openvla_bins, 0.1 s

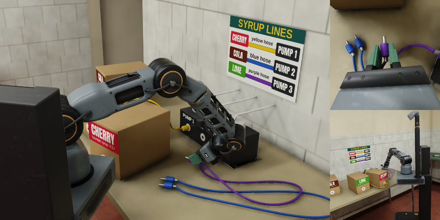R 112 175 1335, -63 45 64, 54 -34 77, 20. Base. Camera 751, 0 -92 -39

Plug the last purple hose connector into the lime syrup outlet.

128 118 126 128 131 129 1 128 128 128
